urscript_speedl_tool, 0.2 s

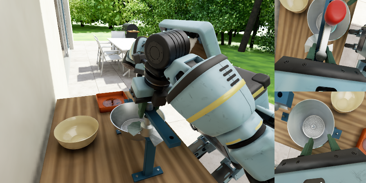R 30 294 612, -25 91 -33, -77 3 64, 48. L 40 252 390, -11 94 32, 94 0 34, 28. Base. Camera 544, 2 43 90, 100 -4 0

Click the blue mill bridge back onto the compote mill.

speedl(in_tool([-0.057, 0.220, -0.069, -0.11, 0.01, 0.20]), a=5) # right
rq_move(137) # right
speedl(in_tool([0.206, 0.039, 0.068, 0.00, 0.00, 0.00]), a=5) # left
rq_move(255) # left
set_base([0.000, 0.000, 0.00])
